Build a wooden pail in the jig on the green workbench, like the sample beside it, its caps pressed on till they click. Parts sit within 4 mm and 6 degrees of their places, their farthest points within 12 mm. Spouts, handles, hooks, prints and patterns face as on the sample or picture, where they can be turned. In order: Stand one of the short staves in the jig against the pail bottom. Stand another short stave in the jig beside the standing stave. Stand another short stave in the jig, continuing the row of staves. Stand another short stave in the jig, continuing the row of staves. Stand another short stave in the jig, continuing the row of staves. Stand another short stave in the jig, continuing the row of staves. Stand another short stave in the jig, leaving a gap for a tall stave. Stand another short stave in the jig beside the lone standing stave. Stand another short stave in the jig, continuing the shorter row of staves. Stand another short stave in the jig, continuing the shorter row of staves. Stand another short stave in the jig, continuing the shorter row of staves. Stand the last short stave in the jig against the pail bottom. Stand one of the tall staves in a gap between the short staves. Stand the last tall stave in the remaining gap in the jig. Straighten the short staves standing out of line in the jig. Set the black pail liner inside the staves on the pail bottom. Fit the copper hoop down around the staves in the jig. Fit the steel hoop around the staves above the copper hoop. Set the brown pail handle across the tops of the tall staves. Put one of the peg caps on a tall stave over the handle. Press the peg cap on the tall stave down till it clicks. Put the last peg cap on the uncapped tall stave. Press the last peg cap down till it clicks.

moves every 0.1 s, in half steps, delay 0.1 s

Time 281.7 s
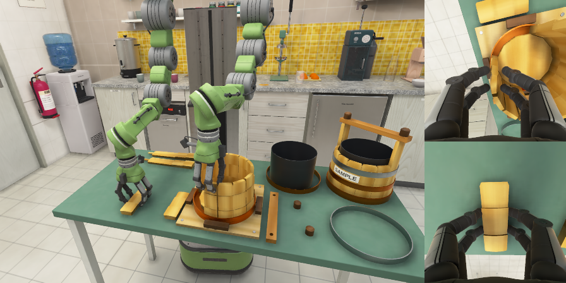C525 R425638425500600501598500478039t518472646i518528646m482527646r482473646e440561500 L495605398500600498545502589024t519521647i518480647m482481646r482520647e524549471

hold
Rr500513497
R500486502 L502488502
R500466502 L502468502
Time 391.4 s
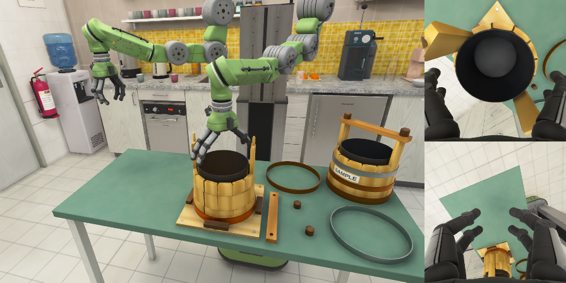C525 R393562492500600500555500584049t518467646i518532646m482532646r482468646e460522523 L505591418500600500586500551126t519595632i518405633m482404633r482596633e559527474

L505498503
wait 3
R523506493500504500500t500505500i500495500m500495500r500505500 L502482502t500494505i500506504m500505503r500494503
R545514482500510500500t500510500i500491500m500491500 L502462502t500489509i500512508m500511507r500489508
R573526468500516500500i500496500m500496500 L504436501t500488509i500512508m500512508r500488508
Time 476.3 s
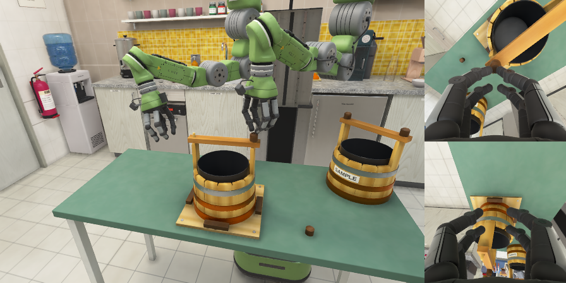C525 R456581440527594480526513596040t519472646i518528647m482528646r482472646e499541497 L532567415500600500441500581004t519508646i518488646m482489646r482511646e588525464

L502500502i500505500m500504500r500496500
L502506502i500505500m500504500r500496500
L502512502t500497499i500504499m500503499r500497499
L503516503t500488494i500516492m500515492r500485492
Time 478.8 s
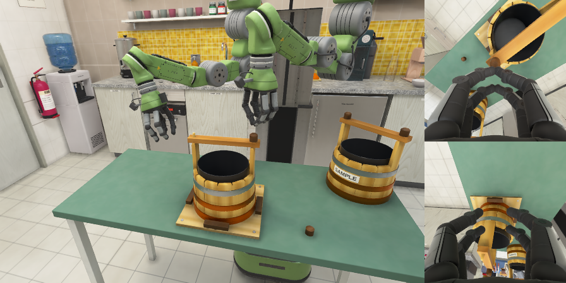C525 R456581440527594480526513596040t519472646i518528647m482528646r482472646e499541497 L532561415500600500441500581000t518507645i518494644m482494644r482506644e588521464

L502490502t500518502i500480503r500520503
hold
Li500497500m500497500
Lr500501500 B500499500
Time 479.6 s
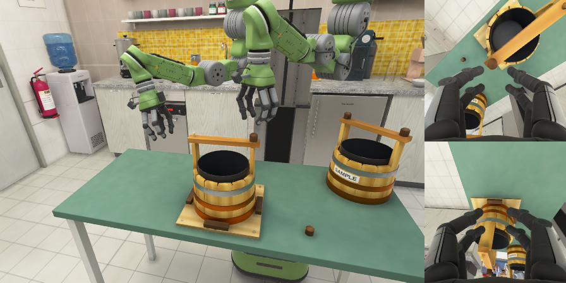C525 R452580441526594480526513596040t519472646i518528647m482528646r482472646e496541498 L528559416499600500442500581039t518528647i518472647m482473646r482528647e584518464

B501462496
B500470497
B500484499
hold
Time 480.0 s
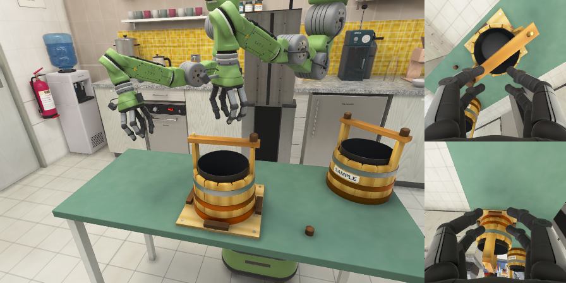C525 R433582446528594480527513595040t519472646i518528647m482528646r482472646e481541502 L508559420501600500443501582038t518527647i518473647m482473646r482527647e568518468

hold
hold
hold
hold
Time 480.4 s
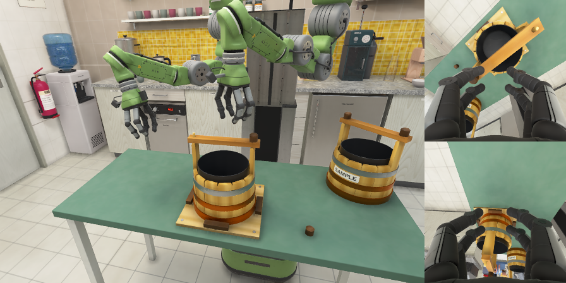C525 R438580445526594480527513596040t519472646i518528647m482528646r482472646e480541502 L514559419499600500442500582038t518527647i518473647m482473646r482527647e568519468

hold
hold
hold
hold
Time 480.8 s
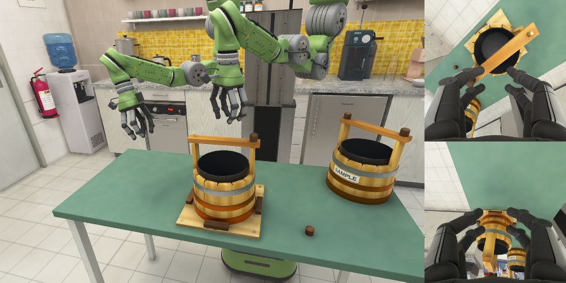C525 R434582446527594480527513595040t519472646i518528647m482528646r482472646e480541502 L510559420501600500442501582038t518527647i518473647m482473646r482527647e567518468

hold
L519502484
R498500502 L533506462
L553510435
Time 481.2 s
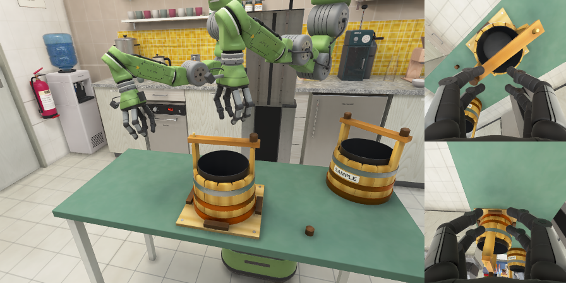C525 R436581446527594480527513595040t519472646i518528647m482528646r482472646e480541502 L514559417500600500442500582038t518527647i518473647m482473646r482527647e568519467

L573514414
L588524407
L596540413
L596560434
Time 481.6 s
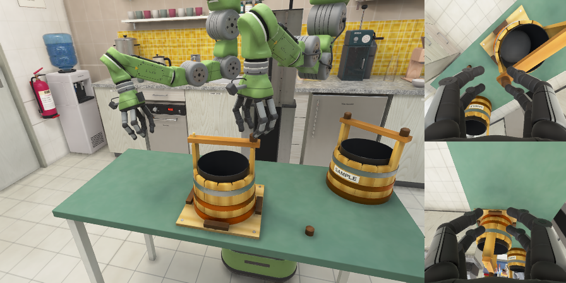C525 R435581446527594480527513595040t519472646i518528647m482528646r482472646e480541502 L528564399500600500442500582038t518527647i518473647m482473646r482527647e574519460

L592580453
L587596475
L581604488
L581608494
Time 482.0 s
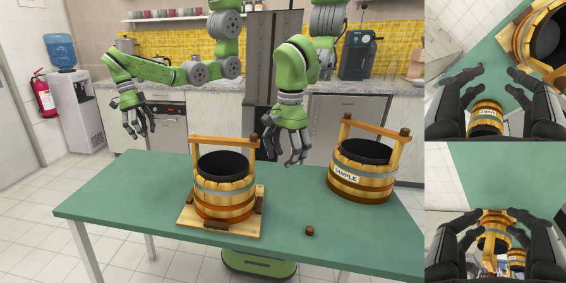C525 R436581446527594480527513595040t519472646i518528647m482528646r482472646e480541502 L547582390500600500442500582038t518527647i518473647m482473646r482527647e583529457

L581608494
L581610496
L579610495
L569604497
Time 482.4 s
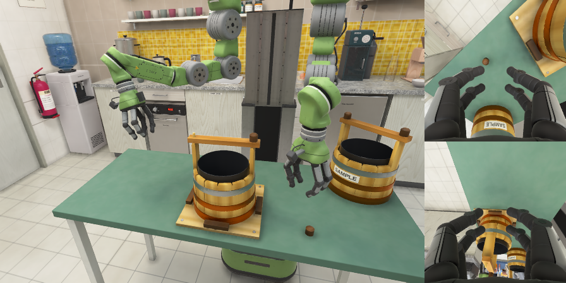C525 R436581446527594480527513595040t519472646i518528647m482528646r482472646e480541502 L564605389500600500442500582038t518527647i518473647m482473646r482527647e591543460

L553594499
L531580499
L512560499
L502530502
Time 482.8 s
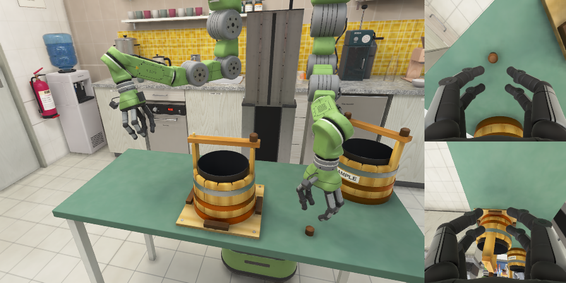C525 R436581446527594480527513595040t519472646i518528647m482528646r482472646e480541502 L573624388500600501442500582038t518527647i518473647m482473646r482527647e596551461

L500508502
hold
hold
hold
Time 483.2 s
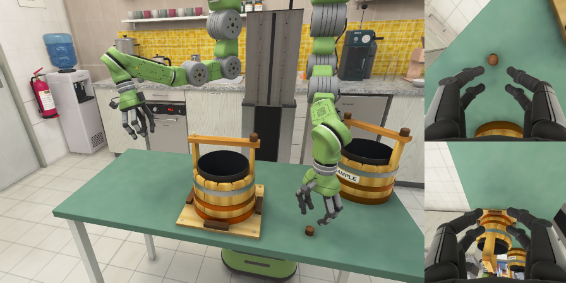C525 R436581446527594480527513595040t519472646i518528647m482528646r482472646e480541502 L573627388500600500442500582038t518527647i518473647m482473646r482527647e596553461

hold
hold
L500498502
L500498502
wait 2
L499512494500500502500
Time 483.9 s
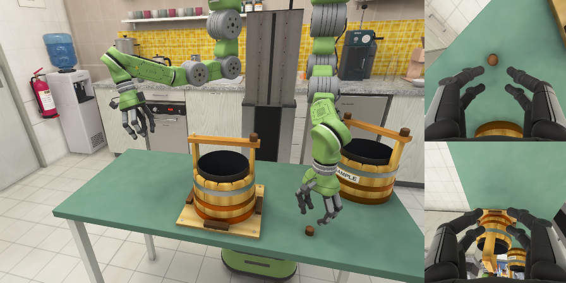C525 R436581446527594480527513595040t519472646i518528647m482528646r482472646e480541502 L572626388500600500442500582038t518527647i518473647m482473646r482527647e595553461

L497524488
L500536490
L501538494
L500532500
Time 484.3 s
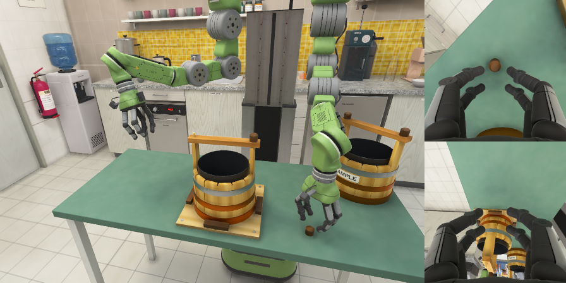C525 R436581446527594480527513595040t519472646i518528647m482528646r482472646e480541502 L572632386500600501442499582038t518527647i518473647m482473646r482527647e595553458

L500520502
L503510503
hold
L502500502
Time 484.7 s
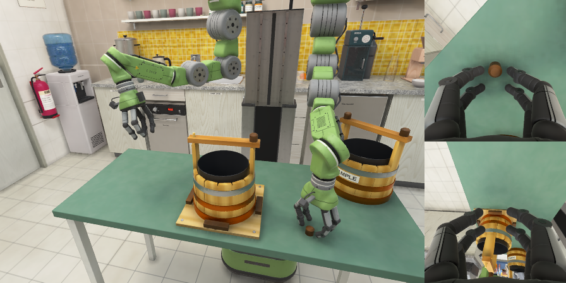C525 R436581446527594480527513595040t519472646i518528647m482528646r482472646e480541502 L572636386500600500442500582038t518527647i518473647m482473646r482527647e594554457

hold
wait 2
Lt500494500i500505500m500505500r500494500
Lt500488500i500511500m500511500r500489500
Lt500488500i500512500m500511500r500488500
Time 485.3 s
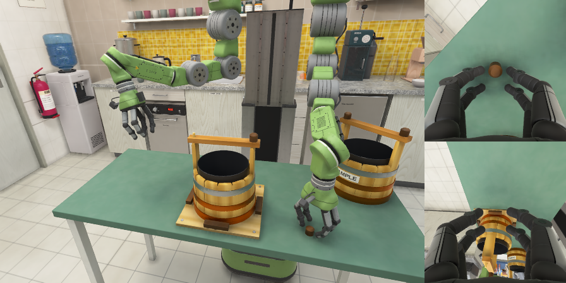C525 R436581446527594480527513595040t519472646i518528647m482528646r482472646e480541502 L572636386500600500442500582033t518524647i518475647m482475646r482525647e594555457

Lt500496499i500506499m500505499r500494499
Lt500488494i500519492m500518493r500481492
Lt500478489i500532483m500529485r500471484
L502486502t500475488i500534482m500530484r500470483
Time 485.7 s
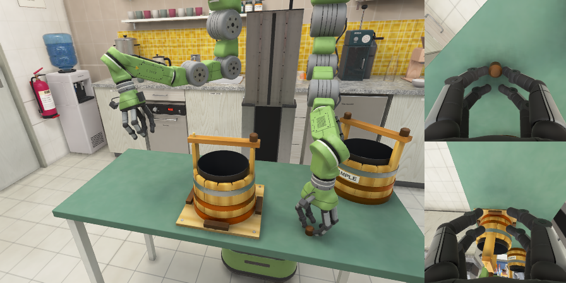C525 R436581446527594480527513595040t519472646i518528647m482528646r482472646e480541502 L572636386500600500442500582019t518517646i518482646m482489643r482509643e594555457

L500460502t500475488i500535482r500478488
L490432502i500534483m500520489r500480489
L470410505t500477489i500533483m500519489r500481489
L448398507t500478490i500532484m500518490r500482490
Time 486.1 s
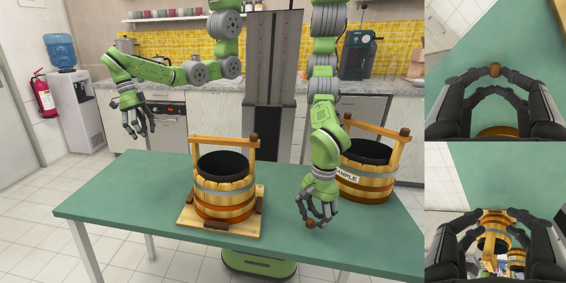C525 R436581446527594480527513595040t519472646i518528647m482528646r482472646e480541502 L570627386499600500442500582017t518516646i518482646m482494642r482504641e595553459

L430390509t500479491i500531485m500517491r500484491
L420388509t500480491i500530486m500516492r500484492
L416388508i500529486r500485492
L418388508t500481492i500528487m500515493r500486493
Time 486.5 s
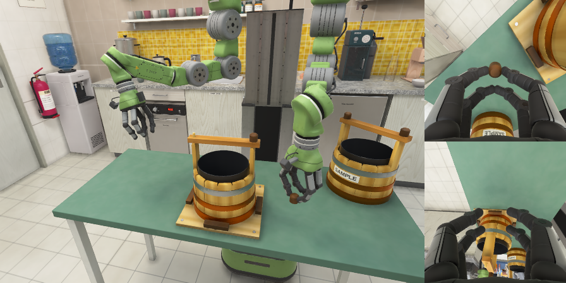C525 R436581446527594480527513595040t519472646i518528647m482528646r482472646e480541502 L555604387500600499442500582018t518516646i518482646m482494642r482505642e589545458

L418386510m500514493
L421386511t500482492i500527488r500487493
L421386511i500526488m500513493
L417390514t500483493i500525489m500512494r500488494
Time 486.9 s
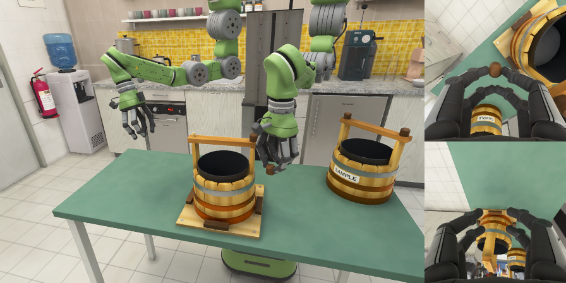C525 R436581446527594480527513595040t519472646i518528647m482528646r482472646e480541502 L537580389500600500442500582018t518516646i518482646m482494642r482505642e580531455

L415396523r500489494
L411412540e444444496
L405434560e443462511
L403460581
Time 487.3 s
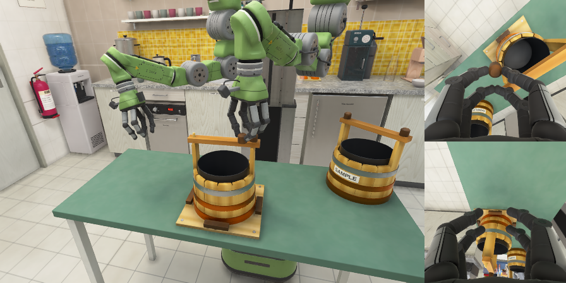C525 R435581445527594480527513595040t519472646i518528647m482528646r482472646e480541502 L518561395500600500442500582018t518517646i518482646m482494642r482505642e568517453

L407486596i500524490m500511495r500489495
L414506603
L420516604
L433516588
